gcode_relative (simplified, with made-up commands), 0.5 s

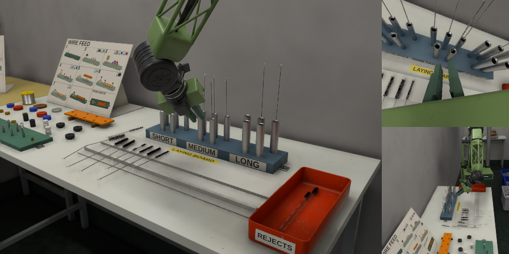R 828 -231 896, -11 -70 -71, -89 -24 38, 14. Base. Camera 401 610 1206, 45 -83 -33, -88 -47 -1

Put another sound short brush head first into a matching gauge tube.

G91 G1 X26.3 Y38.4 Z-15.4 A13.9 B26.9 C35.1 S14.0
